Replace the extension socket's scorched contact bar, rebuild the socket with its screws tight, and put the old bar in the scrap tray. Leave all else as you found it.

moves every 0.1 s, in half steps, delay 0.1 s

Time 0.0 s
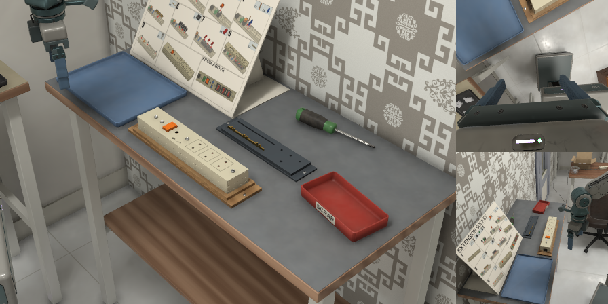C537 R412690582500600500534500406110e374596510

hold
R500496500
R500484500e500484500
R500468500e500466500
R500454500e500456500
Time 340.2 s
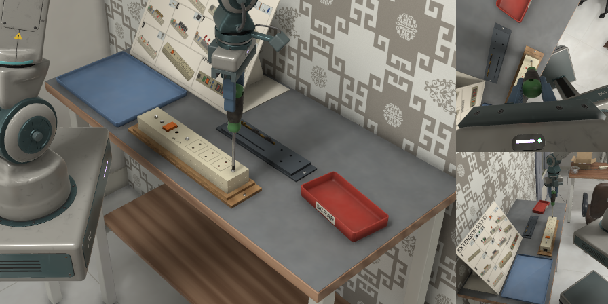C537 R504682538499600500446499416030e434573520

R500508500499624498500
R500508500499624498500
R500508503499622498500
R500508503498624501500
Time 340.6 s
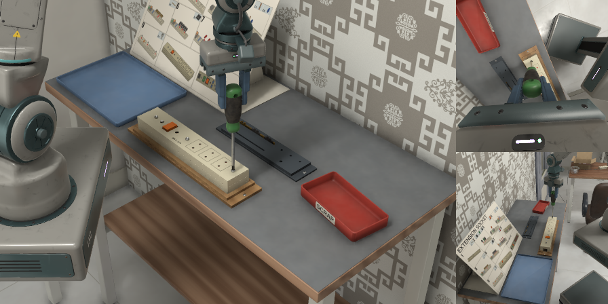C537 R503682538499600500403500477030e432573522

R500508503498616501500
R500508503500576500500
hold
hold
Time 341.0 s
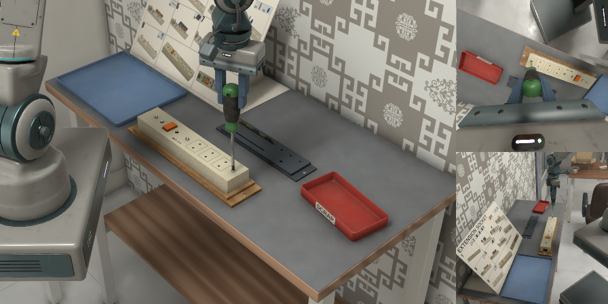C537 R503681538500600500408500540030e431574525

R500508500500502500500
hold
R500508500
hold
R500498500
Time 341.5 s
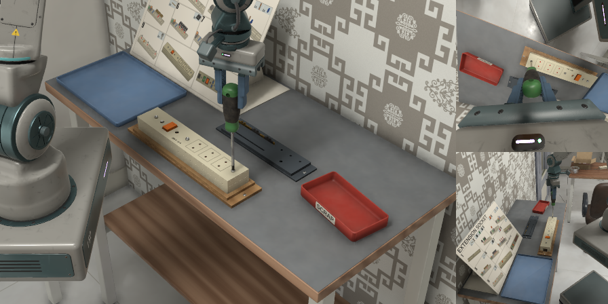C537 R503681538500600500409500541030e431574525

R500488500500494500500
R502488499500452500500
R502492496502408499500
R502498496502384499500
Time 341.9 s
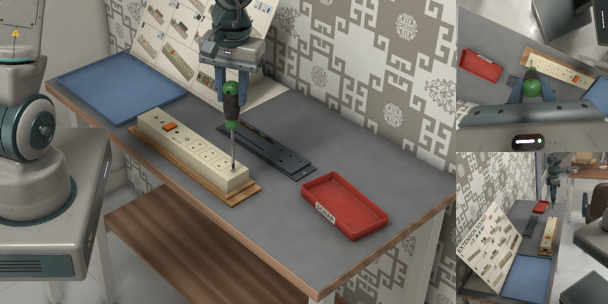C537 R503680538500600500404500528030e431573524

R502498496500380500500
R502498499500380500500
R502498499500380500500e505498494
R503500498502380499500
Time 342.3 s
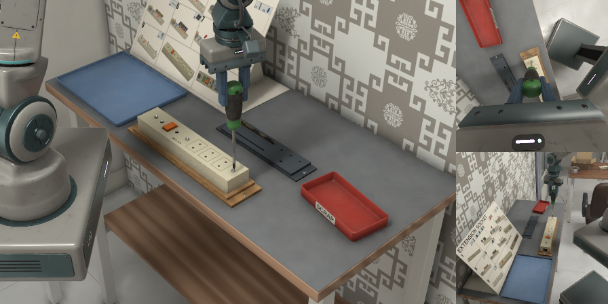C537 R504680538500600500421500438030e432572519

R503500498502380499500
R504500499500380500500
R503500500500378500500
R501500502500378500500
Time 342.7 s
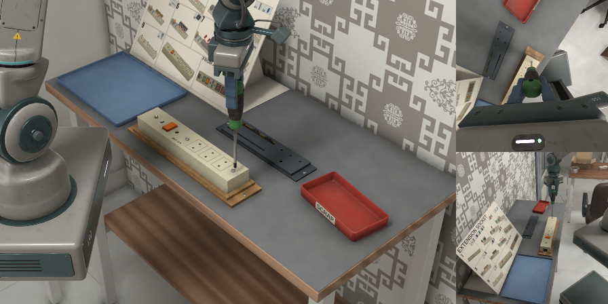C537 R504680537500600500485500401030e433572518

R501500502502380499500
R501498502502380499500
R501500502502378499500
R502500503500378500500
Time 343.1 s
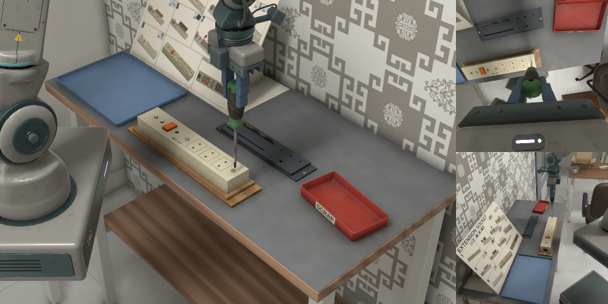C537 R505680538500600500574500433030e435572515

R501500504499380498500
R500498503500380497500
R497498502502380499500
R498498501500380500500
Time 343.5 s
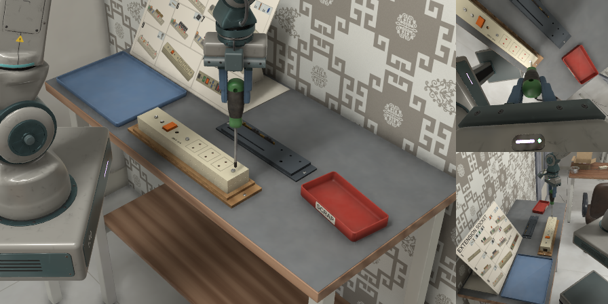C537 R505680538501600500599499514030e435572513

R498500501500380500500e500502500
R496502501500378500500
R494506502500386500500
R497512500500428500500
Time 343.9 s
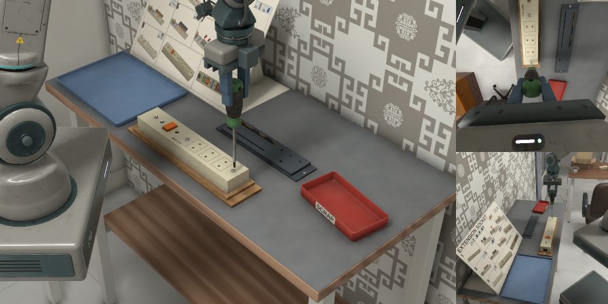C537 R504680539500600500554500584030e435572513

R500516500500480500500
R503510500500544500500
R504506499502592499500
R504506499502616499500
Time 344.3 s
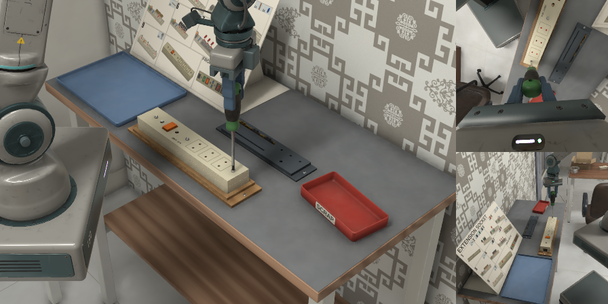C537 R504682539500600499546501589030e436572513

R504506499502622499500
R504506499500624497500
R504506499500624497500
R504506499500624497500e496502515
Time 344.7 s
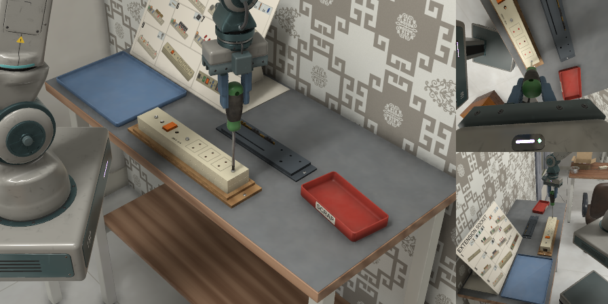C537 R504682538499600500599501514030e436573515

R504506499500624497500
R503506500500624497500
R503508498500624497500
R503508498500622497500
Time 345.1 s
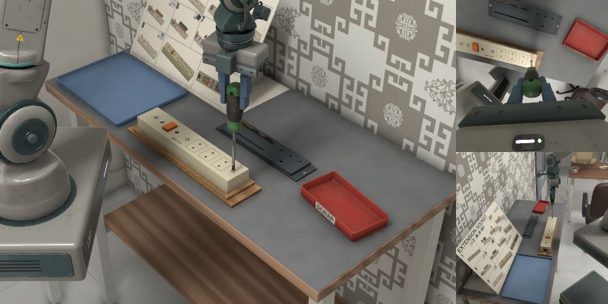C537 R504682538499600499574501433030e435573518

R502508499500622497500
R500508500498624497500e490502517
R500508500498624497500e489502520
R500508500499624498500e493502517
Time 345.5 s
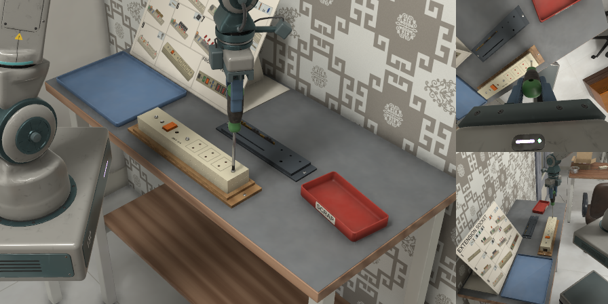C537 R504682537499600500497500400030e434573520

R500508500499624498500e493502515
R500508500499624498500e493502517
R498508501499624498500e492504520
R498508501499624498500
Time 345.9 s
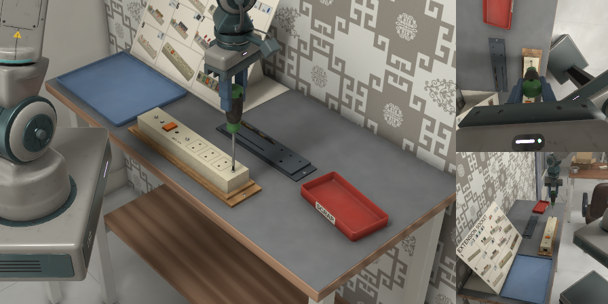C537 R504682538499600500429499430030e433573522

R500508503497622500500
R500508503498622501500
R500508503498616501500
R500508503500576500500
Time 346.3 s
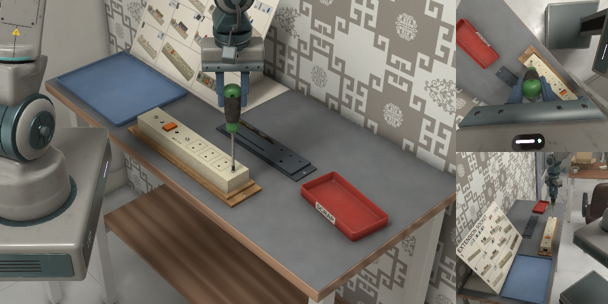C537 R503682538500600500400500509030e431574526

hold
hold
R500508500500502500500
hold
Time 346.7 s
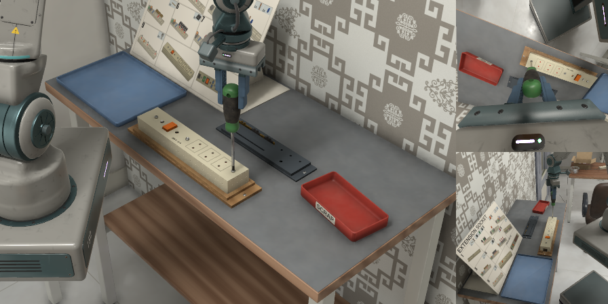C537 R503682538500600500409500541030e430574528

hold
R500498500
R500490500500494500500
R502488499500454500500
R500492497502408499500e504494482
